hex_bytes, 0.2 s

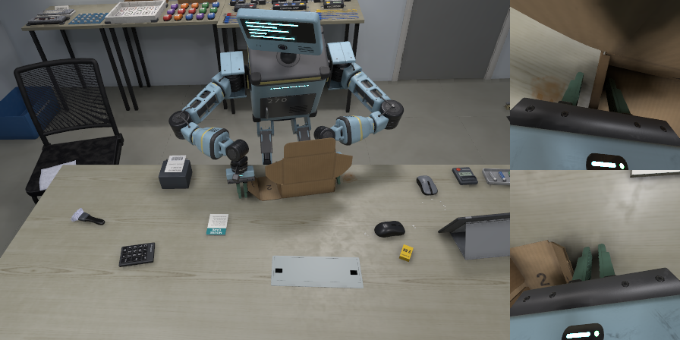R -124 1152 1154, 3 98 -21, -99 0 -12, 13. L 256 1148 1199, 16 91 -39, -98 12 -12, 40. Base. Camera 1169, -4 66 75, 100 6 0

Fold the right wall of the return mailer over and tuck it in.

8127F3815800800800E067FC8017FE800800800A33800800800
